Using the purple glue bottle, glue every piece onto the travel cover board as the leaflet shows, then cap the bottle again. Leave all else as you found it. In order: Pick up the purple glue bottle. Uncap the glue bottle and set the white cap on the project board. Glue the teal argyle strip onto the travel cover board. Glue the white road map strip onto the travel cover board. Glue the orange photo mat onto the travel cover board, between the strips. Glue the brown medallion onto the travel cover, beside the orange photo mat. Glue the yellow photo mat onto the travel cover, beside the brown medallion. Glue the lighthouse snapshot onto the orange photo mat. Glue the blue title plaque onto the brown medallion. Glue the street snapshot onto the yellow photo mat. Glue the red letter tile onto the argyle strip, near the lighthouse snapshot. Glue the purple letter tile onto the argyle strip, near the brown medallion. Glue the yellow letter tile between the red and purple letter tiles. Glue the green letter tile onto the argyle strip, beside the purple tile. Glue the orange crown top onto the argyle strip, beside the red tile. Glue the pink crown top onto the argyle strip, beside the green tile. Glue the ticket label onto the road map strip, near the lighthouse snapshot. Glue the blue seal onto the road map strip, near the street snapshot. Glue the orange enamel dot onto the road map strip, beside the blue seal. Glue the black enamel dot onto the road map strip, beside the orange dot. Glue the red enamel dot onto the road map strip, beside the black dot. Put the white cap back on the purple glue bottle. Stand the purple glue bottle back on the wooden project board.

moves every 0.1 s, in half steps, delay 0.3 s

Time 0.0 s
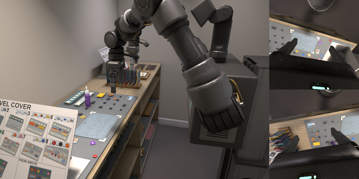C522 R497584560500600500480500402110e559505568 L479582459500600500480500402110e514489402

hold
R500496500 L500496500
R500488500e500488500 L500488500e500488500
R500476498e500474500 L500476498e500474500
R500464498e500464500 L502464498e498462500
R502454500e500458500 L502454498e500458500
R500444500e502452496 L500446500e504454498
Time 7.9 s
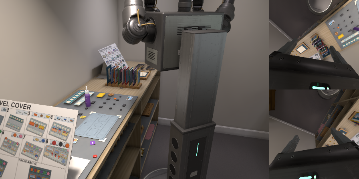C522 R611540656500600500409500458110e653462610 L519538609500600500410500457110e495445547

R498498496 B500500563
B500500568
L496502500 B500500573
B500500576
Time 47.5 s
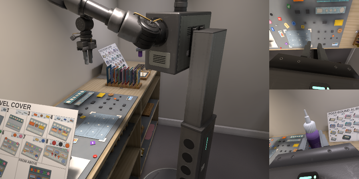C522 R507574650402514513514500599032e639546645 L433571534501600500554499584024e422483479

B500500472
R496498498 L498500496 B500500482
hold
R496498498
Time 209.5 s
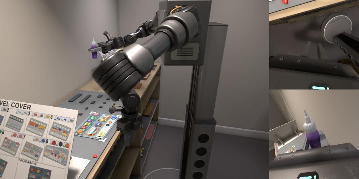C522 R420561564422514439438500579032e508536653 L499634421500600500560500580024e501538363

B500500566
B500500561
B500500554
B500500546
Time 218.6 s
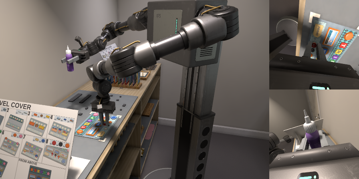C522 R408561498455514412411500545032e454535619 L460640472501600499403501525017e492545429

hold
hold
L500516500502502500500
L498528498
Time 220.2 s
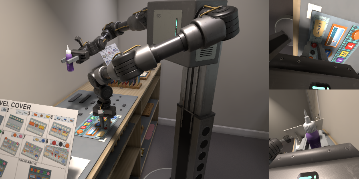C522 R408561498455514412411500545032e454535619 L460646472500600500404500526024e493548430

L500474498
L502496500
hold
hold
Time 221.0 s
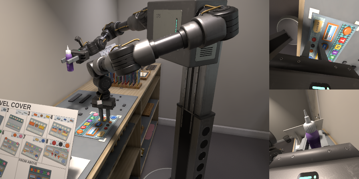C522 R408561499455514412411500546032e455535619 L460634472500600500404500527024e490541426

R501500508 L499498506 B500500445
B500500437
B500500431
R502498500 B500500426
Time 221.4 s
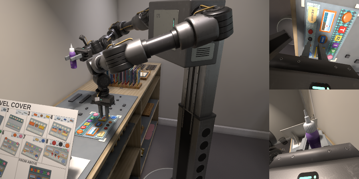C522 R408561519444514419418500557032e470535632 L456634486500600500408500539024e481541436

B500500425
B500500426
B500500430
B500500434
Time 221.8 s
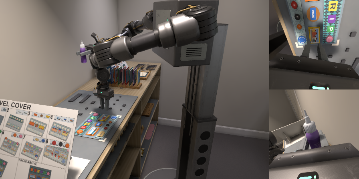C522 R416561553427514433432500573032e501535650 L455634510500600500418500558024e468541456

L500500498 B500500441
B500500452
R498500496 B500500464
B500500475
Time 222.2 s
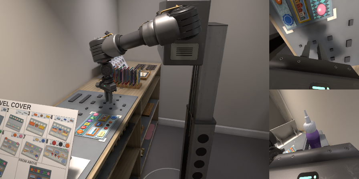C522 R428561582415514449448500585032e531535660 L458634532500600500432500573024e461541476

R496500496 L498500496 B500500489
R497498494
L498500496
hold
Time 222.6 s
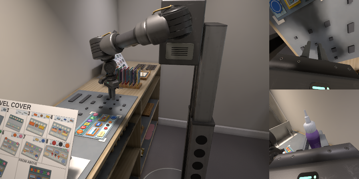C522 R435561593412514456455500589032e544535662 L461634540500600500438500578024e459541485

hold
hold
L472500457500488500500
L443500413500478500500
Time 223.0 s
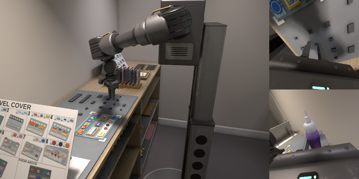C522 R434561592412514455455500589032e543535662 L461634540500600500438500578024e459541484

L427500389500472500500
L429500391500472500500
L433500394500474500500
L433500398500474500500
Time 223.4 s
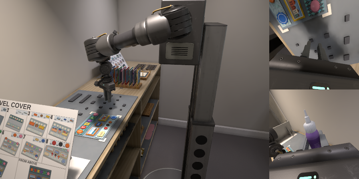C522 R434561592412514455455500589032e543535662 L451634526500600500428500569024e452541470

L433500398500472500500
L431500396500472500500e489486415
L431500394500472500500
L431500394500472500500
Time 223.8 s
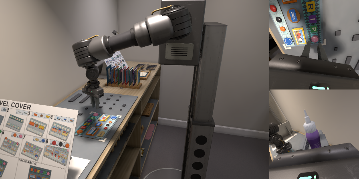C522 R435561592412514455455500589032e543535662 L437634503500600500415500553024e448540449

L433500396500474500500
L433498398500474500500
L433498398500474500500
L433500396498472500500
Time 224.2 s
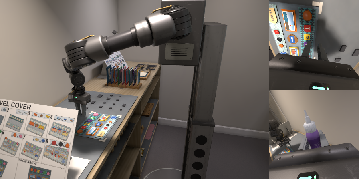C522 R434561591412514455455500589032e543535662 L422634481500600500406500535024e448538433

L431500396498472500500
L436500402500474502500
L461500438500484502500
hold
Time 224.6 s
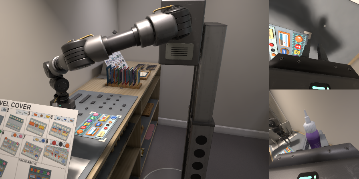C522 R434561592412514455455500589032e543535662 L407634459501600500401501516024e448537425

L500498502
hold
hold
hold
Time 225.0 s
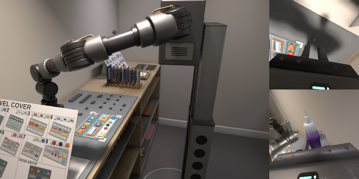C522 R434561591412514455455500589032e543535662 L402634451500600500400500508024e449536424

L500520498
L500538498
L500546498
L498540498
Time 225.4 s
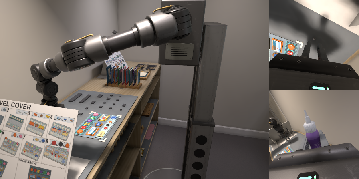C522 R434561591412514455455500589032e543535662 L402635451500600500400500509024e449537425

L500532498
L500520498
L502514500
L500512500
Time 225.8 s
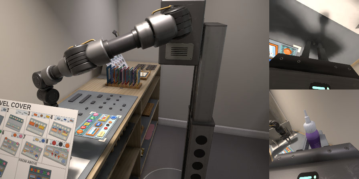C522 R434561592412514455455500589032e543535662 L402644450500600500400500509024e450543429

L500510500
L500506500
hold
hold
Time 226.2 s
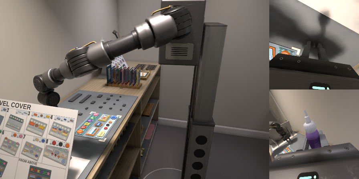C522 R434561591412514455455500589032e543535662 L402646450500600500400500509024e450545431

L500500498500500500476
hold
hold
hold
hold
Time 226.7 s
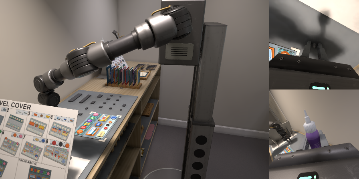C522 R434561591412514455455500589032e543535662 L402647450500600500400500509011e450545432

hold
L500472500
L500442500
L500428498e490446459
L504432498
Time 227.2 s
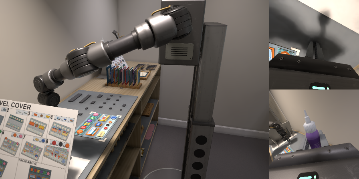C522 R434561592412514455455500589032e543535662 L402646450500600500400500509008e450544430

L502430502
L503430506
L507436517500504498500
L513442531500508500500
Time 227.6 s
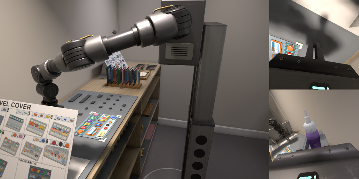C522 R434561591412514455455500589032e543535662 L402631450500600500400500509008e448533422

L520454548500514500500
L523466558500518498500e490474523
L524472566500518498500e487460535
L526474569500518500500e487456537
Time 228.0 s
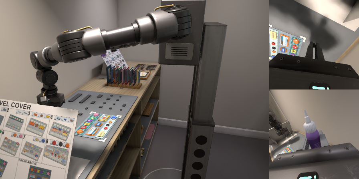C522 R434561591412514455455500589032e543535662 L404618455499600500401499513008e447526420

L528474567500518500500e491470533
L528474567500518500500e493472538
L526472567500518498500e494466546
L527474565500518498500e494468548
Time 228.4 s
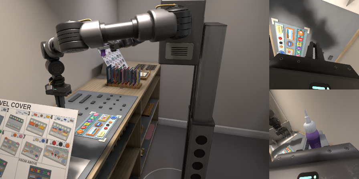C522 R434561592412514455455500589032e543535662 L409612469499600500403500526008e445519427

L526476567500518500500e496478546
L526476567500518500500e498484546
Re500498500 L526472567502518500500e500472550
L527474565502518500500e501466554
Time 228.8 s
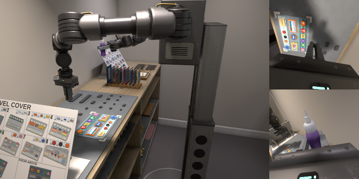C522 R434561591412514455455500589032e543536662 L415607483500600500408500539008e443513437

Re500500500 L527474565500518500500
L526474567500520500500
L528476567500520498500
L524470568500518500500e509472559
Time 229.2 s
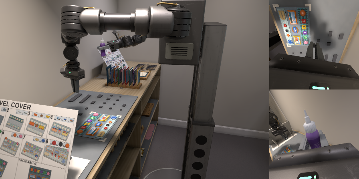C522 R434561592412514455455500589032e543534661 L421601498500600500414500551008e443507448

L526476567500518500500
R500502496 L528474567500518500500
R498520474500498500500 L527474565500518500500
R494542451500494500500 L523476560500516500500
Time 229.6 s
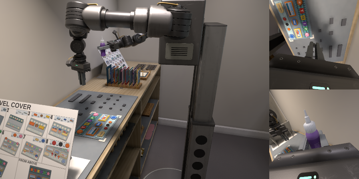C522 R434561592412514455455500589032e543535662 L426595512500600500422500562008e445503460

R493552439500492500500 L515486539500510500500
R491554437500492500500
R491552439500494500500
R493550437500494500500 L500500496502500500500
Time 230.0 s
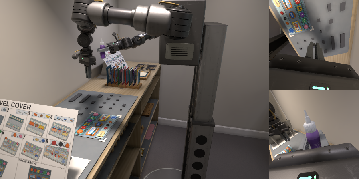C522 R434567585413514453452500588032e538543658 L432590526500600500430500572008e448500471

R495552437500492500500
R495552441500492500500
R495550443500494500500
R493552441500494498500
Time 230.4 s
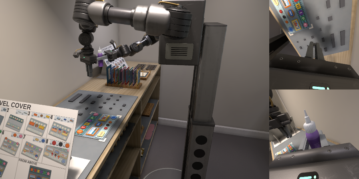C522 R432578572415514448448500585032e532554651 L432590526500600500431500572008e448500471

R493552439500492498500e469538461
R493552437502492500500e469536459
R493550439502494500500
R495552441500494500500
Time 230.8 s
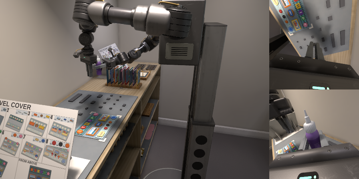C522 R430590559418514444443500582032e526564643 L432590526500600500431500572008e448500471

R495552441500492500500
R495552441500492500500
R493552439500492500500
R493552439500494500500
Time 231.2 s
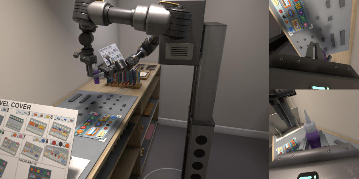C522 R429601546421514440439499579032e521572633 L432590526500600500431500572008e448500471

R493552439500494500500
R495550441500494500500
R495552441500492500500
R495548445500494500500
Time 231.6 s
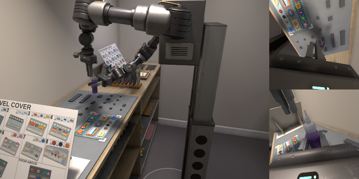C522 R427612533425514435435500576032e516580622 L432590526500600500431500572008e448500471

R497530466500496498500
R501510488
hold
hold
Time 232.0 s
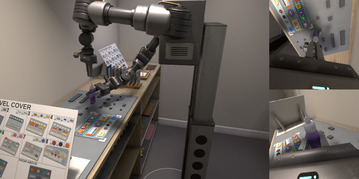C522 R426623521428513432431500572032e513585611 L432590526500600500431500572008e448500471

hold
hold
L500512498
L500524500
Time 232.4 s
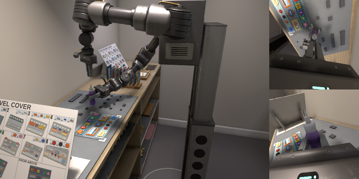C522 R426623521428514432431500572032e513585611 L432590526500600500431500572008e448500471

L500532500
L500530500
L500530500
L500528500
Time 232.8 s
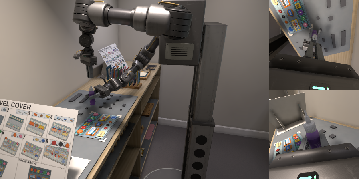C522 R426623521428514432431500572032e513585611 L432595526500600500431500572008e448503471

L500518500
hold
hold
hold
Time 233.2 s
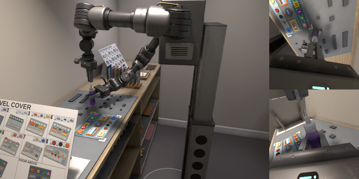C522 R426623521428514432431500572032e513585611 L432600526500600500431500572008e448507472

L500500500
L500502500
hold
L500502500
L500502502
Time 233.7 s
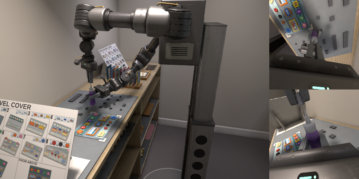C522 R426623521428514432431500572032e513585611 L432600526500600500431500572008e448507472

L502502502
L502502500
L500502500
L500502500
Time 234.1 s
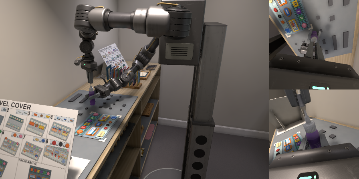C522 R426623521428514432431500572032e513585611 L432601526500600500431500572008e448508472

L500502502
L500504502
L500506500
L502508500
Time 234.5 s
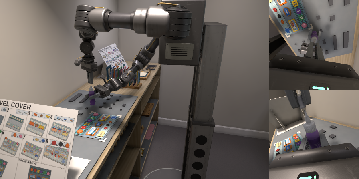C522 R426623521428514432431500572032e513585611 L432601527500600500431500572008e448508473

L500508500
L500508500
L502510500
L502510500
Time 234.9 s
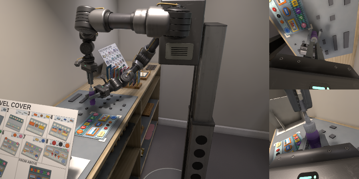C522 R426623521428514432431500572032e513585611 L432603527500600500431500572008e448509473

L500510500
L500510500
L500512498
L500514498
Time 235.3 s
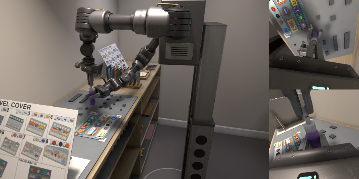C522 R426623521428514432431500572032e513585611 L432605527500600500431500572008e448511473

L500516498
L502514500
hold
L502504498
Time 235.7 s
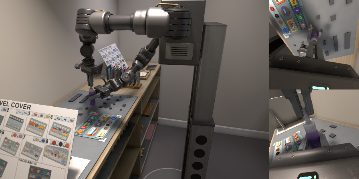C522 R426624521429515432431500572032e513585611 L432606527500600500431500572008e448512473

R498490498502500502500 L502498498500500500518
L502498498
hold
hold
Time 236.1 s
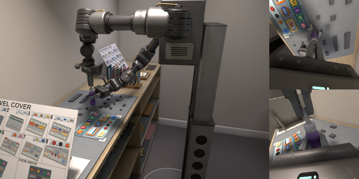C522 R426623521428514431431500572032e513585611 L432605527500600500431500572008e448511473

L500496500
L500484500
L500470500
L500462500
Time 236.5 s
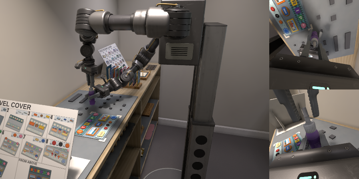C522 R426623521428514432431499572032e513585611 L432606527500600500431500572026e448511473

L500464498
L500478498
L500492500
hold
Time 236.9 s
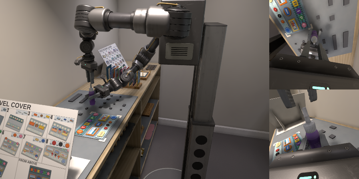C522 R426623521428514432431499572032e513585611 L432599526500600500431500572026e448507472

hold
R482502525500490500500 L506494454500514500500e488480455
R464508549500480498500 L510486407500528500500
R453512558502476498500 L510482382500532500500
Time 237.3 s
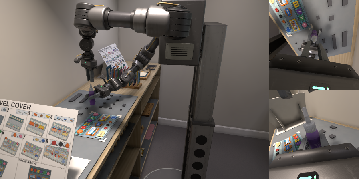C522 R426623521428514432431499572032e513585611 L432598527500600500431500572026e448506472

R458520549504478498500 L510486380500534498500
R473532532502486498500 L510484384500534498500
R488544519 L512484387498534500500
R499538506 L514482387498534500500
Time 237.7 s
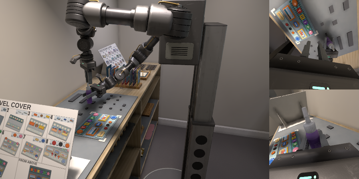C522 R418626531440515422421499561032e505578614 L434595505500600500448499585026e444500450

R500520502 L516484387500532500500e517472395
L512484385500532500500
R500502500500500500532 L510484384498532498500
R500502500 L510484388498532498500
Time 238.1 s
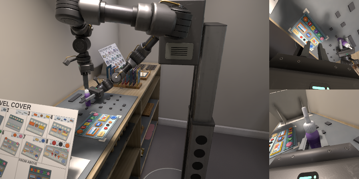C522 R416633534442516420419500559032e503580608 L436591481499600500471500596026e446495427

L511484397500530500500
L508490436500520500500
L504496476
hold
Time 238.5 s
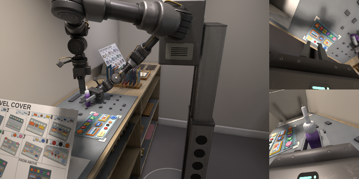C522 R416634534442516420419500559054e503580608 L438588457500600500494500600026e453491405

hold
hold
hold
hold
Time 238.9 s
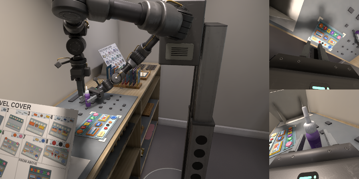C522 R416633534442516420419500559064e503580608 L439587454500600500498500600026e454491402

hold
hold
hold
hold
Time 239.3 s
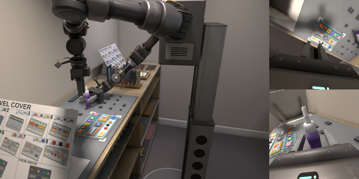C522 R416633534442516420419500559064e503580608 L439587454500600500497500600026e454491402

L500500500
R500498500 L500500500
hold
R500500502
